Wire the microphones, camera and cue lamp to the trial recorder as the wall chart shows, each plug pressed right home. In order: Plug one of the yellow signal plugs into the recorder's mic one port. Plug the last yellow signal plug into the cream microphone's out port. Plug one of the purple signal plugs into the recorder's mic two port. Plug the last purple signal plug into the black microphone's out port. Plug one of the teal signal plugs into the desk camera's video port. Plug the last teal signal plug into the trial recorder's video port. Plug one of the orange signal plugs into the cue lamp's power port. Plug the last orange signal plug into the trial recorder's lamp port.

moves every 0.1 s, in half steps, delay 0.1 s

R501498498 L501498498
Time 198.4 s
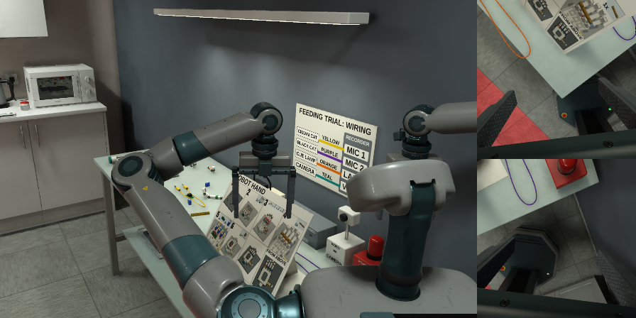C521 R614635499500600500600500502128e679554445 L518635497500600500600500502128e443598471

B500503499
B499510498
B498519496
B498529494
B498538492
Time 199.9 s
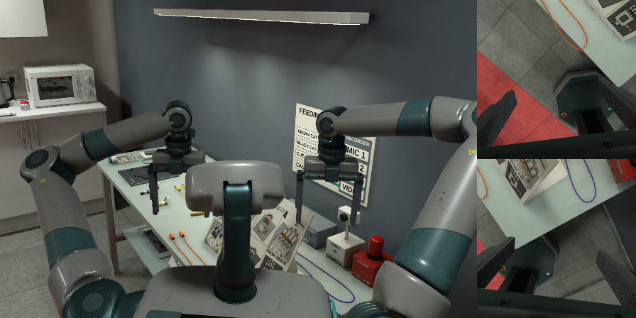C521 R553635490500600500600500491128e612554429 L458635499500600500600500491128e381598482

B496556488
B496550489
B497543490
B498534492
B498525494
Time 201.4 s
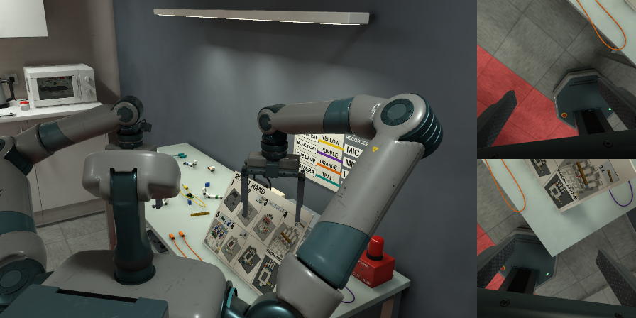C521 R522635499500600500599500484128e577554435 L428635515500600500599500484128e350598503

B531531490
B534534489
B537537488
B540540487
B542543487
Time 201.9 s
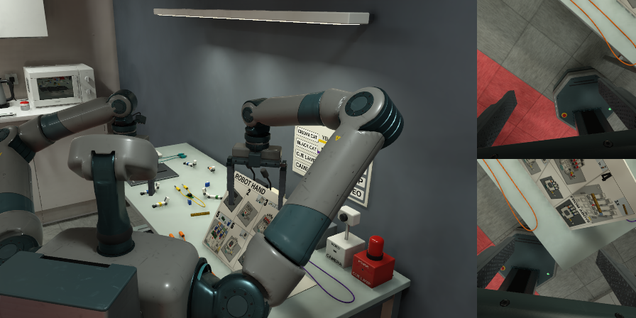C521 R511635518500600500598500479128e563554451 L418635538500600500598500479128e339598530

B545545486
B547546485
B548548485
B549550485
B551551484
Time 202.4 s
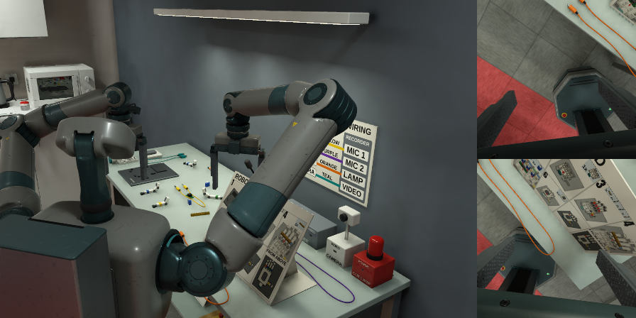C521 R498635544500600500597500474128e546554475 L406635570500600500597500474128e327598566

B552552483
B553552483
B553552483
B552552484
B552552484
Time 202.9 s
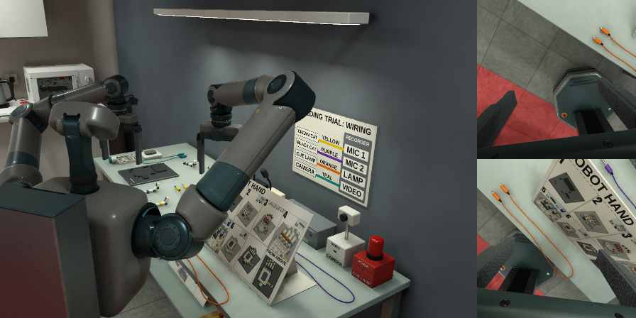C521 R485635575500600500595500468128e528554502 L395635606500600500595500468128e316598607

B552551484
B551550484
R501500498 B549549484
B547548484
B546546485
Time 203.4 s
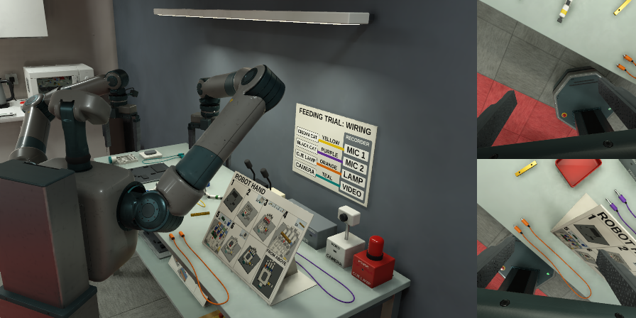C521 R474635604500600500593500462128e513554529 L386635641500600500593500462128e307598647

B544544486
B541542487
B538539488
B536536489
B533533489
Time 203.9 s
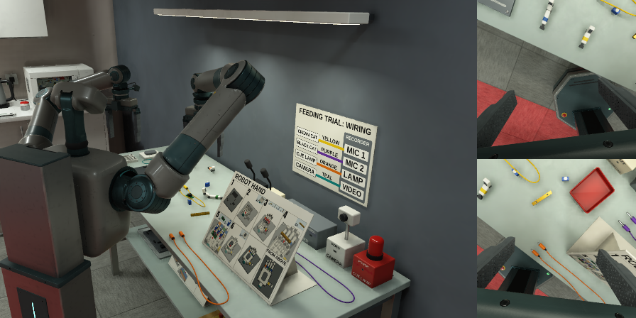C521 R466635631500600500590500457128e502554552 L380635672500600500590500457128e302598679

B530530490
B527527492
B523523493
B519519494
B515516495
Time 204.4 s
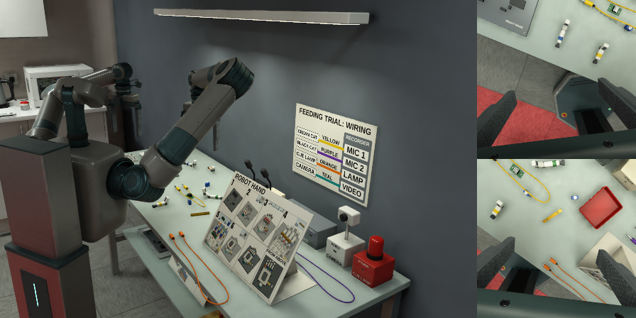C521 R463635644500600500589500455128e496554566 L378635688500600499589500455128e300598700

B512512496
B508508497
B504504499
hold
hold
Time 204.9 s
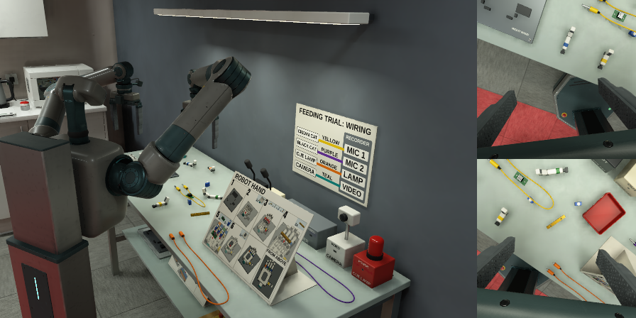C521 R462635649500600500589500454128e494554570 L377635693500600500589500454128e299598705

hold
hold
hold
hold
hold
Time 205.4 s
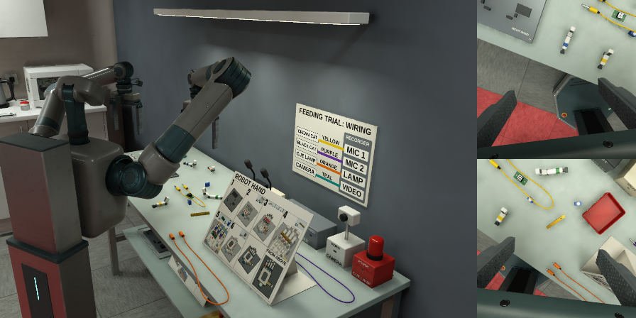C521 R462635648500600500589500454128e494554570 L377635693500600500589500454128e299598705

hold
R499496497 L499494497
R499486497e501490504 L499486497e502490501
R499474497e501476504 L499474497e502478501
R499458497e500460506 L499460497e502462501
R499446497e501452504 L499446497e504452501
R499434497e499446504 L499432497e504442499
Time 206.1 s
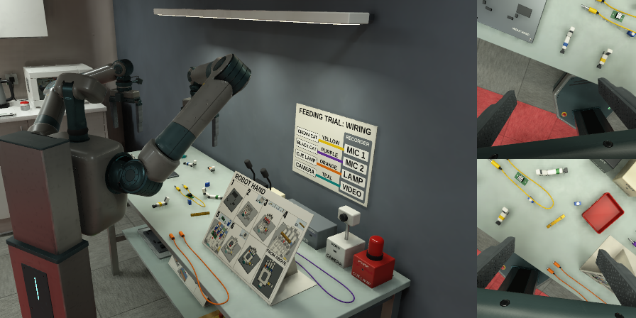C521 R462631648500600500589500454128e494549570 L377630692500600500589500454128e299592705

R499434497e501446504 L501434498e504442499
R501438498e501446504 L501438498e504444501
R501442498e500446506 L499442497e504446501
R500442500e500446506 L499442497e502446501
R498442499e500446506 L499442497e502446501
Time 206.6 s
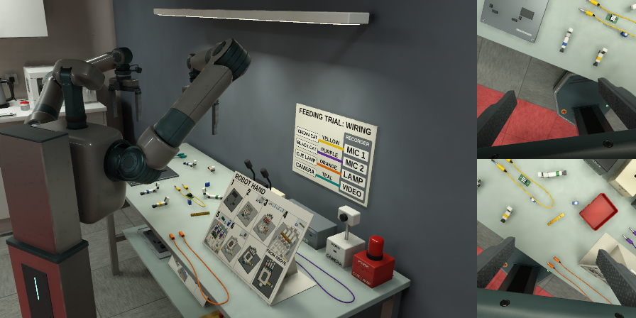C521 R462618648500600500589500454128e494537570 L377618693500600500589500454128e300580705

R499444497e500446506 L499444497e502448501
R499444497e500446506 L499444497e502448501
R499444497e501446504 L499444497e502448501
R499442497e500448506 L499444497e502448501
R499444497e501448504 L499444497e504448501
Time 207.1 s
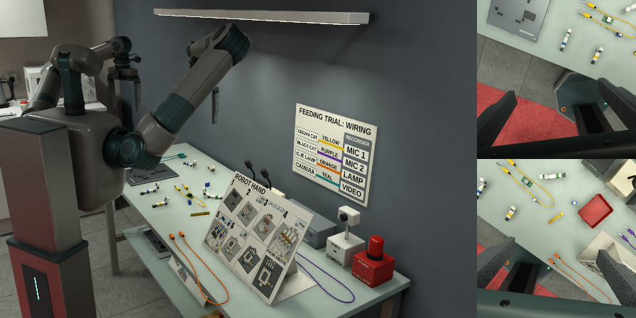C521 R462607648500600500589500454128e494526570 L377607692500600500589500454128e300569705

R499446497e502448507 L499446497e504450501
R499444497e502446507 L499444497e504448501
R499444497e502446507 L499444497e502446501
R499444497e500446506 L501442498e502446501
R499448497e502448507 L499448497e501450503
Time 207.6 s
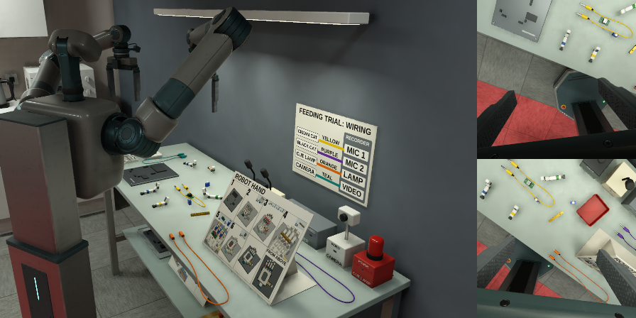C521 R462596648500600500589500454128e494515570 L377596693500600500589500454128e300558705

R499458497e502450507 L499458497e501456504
R499472497e504466508 L499472497e501470504
Re502482507
hold
hold
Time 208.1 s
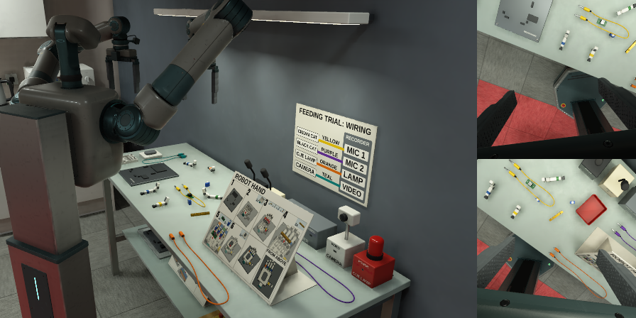C521 R462590648500600500589500454128e494508570 L377589693500600500589500454128e299552705

hold
hold
R495516509500494500460e512518525 L500518506502494501460e494498498
R490540524500488500460e527538552 L503542516502486501460e487494495
R482570545500480500460e540566581 L506574532504476499460e479492493
R477592560500476500500e532570598 L508598543506468500460e481508500
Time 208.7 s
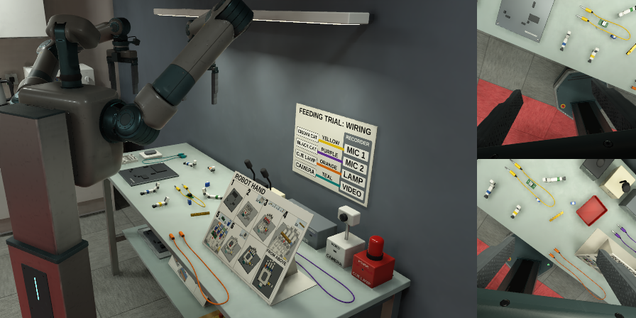C521 R461593650500600500591500458128e497513576 L378593694499600500591501458088e298551705

R474608569500472500500e518568608 L508616551509462499460e489530507
R471614572500470500460e503560609 L507622553509460499481e497548516
R469616572500468500460e494560610 L507626553509458499500e502556518
R469616572500466500460e488562608 L507626553509458499500
R471616572502466501484e484568607 L509626554511458499500
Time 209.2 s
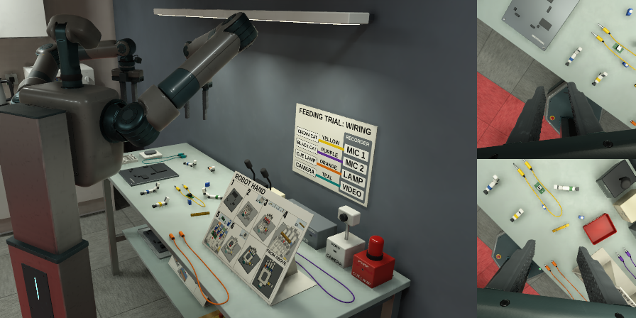C521 R456615665500600498597499477040e498525598 L380617705498600505599502484035e296559707

R473618573502466501500e480574605 L509626554511458499500
R472618575502466501500e477578602 L510626552511458499500e519574519
R472618575500466500500e474584601 L510626552509456499500e521580518
R470618574500466500500e470588598 L510626552509456499500
R472618575500466500500e468592593 L509628554509458499500
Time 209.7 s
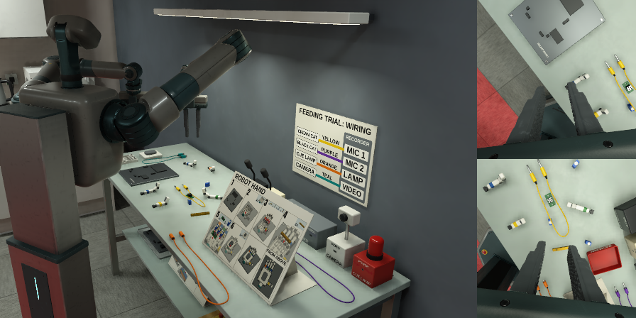C521 R450639680500600497600500500035e493540618 L381643716496599510599503514035e300573711

R473618573502466501500e463594589 L509628554511458499500
R473618573502466501500 L510626552511458499500
R473618573502466501500 L508618549510460501500
R473618573502466501500 L508610545508464501495
R472616575503466499500e443610571 L506590538508472501500
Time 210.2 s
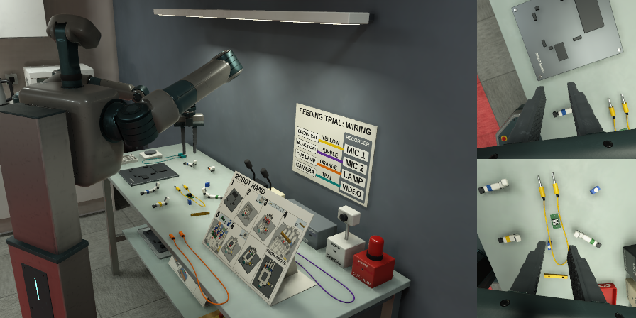C521 R444664695500600497597500524035e485560635 L383669727491599514591502542035e306587712

R474616576503468499497e437610567 L505568527507478498500
R473610571503468499500e435610560 L503540516
R478602564503472499496e436606552
R482584553503476499500e444594540
R486564540502482501500e451574532
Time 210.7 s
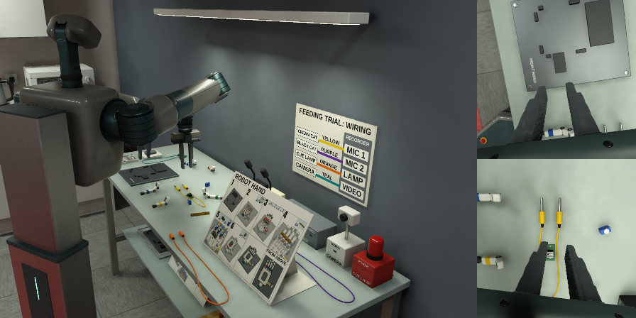C521 R439687710501600496589500545028e473581646 L384680732490598516585500553030e309592713

R493536525
R498516512502494501500
R499504502
hold
hold
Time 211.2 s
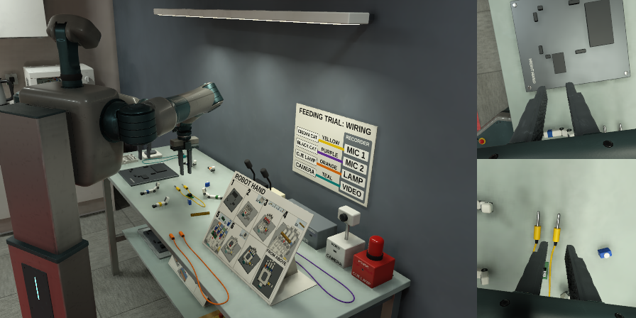C521 R437693714501600497586501551028e470586648 L384680732490598516585500553030e309592713

hold
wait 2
R502496494 L501496496
L502496494
hold
R501496496 L501496496
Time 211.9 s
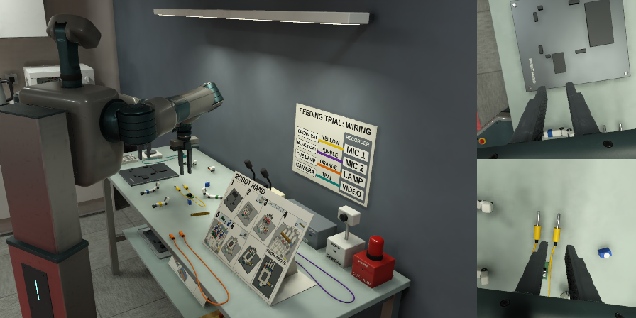C521 R437693714501600497586500551028e470585648 L384680732490598516585500553030e309592713

hold
hold
R501514498
R499534497501498498500
R499558497501496498500
R499570497
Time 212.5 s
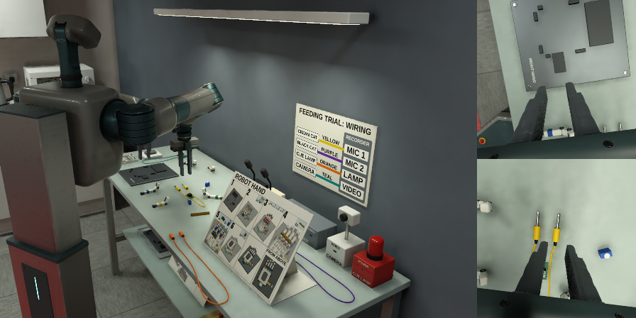C521 R437696714502600497586500551028e469589649 L384680732490598516585500553030e309592713

R499572496500496500500
R499564496
R501552496
R501540496
R501526498
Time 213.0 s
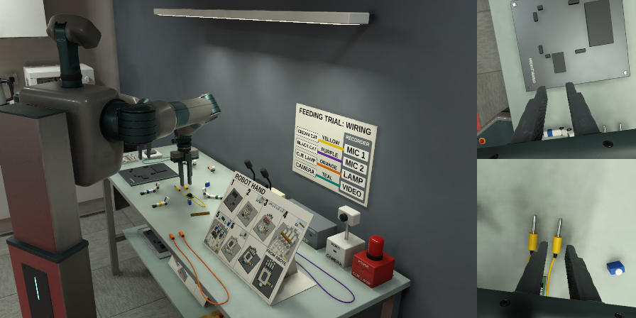C521 R437709714502600497585500553028e467599649 L384680732490598516585500553030e309592713

hold
hold
hold
R501498496500500500472
hold
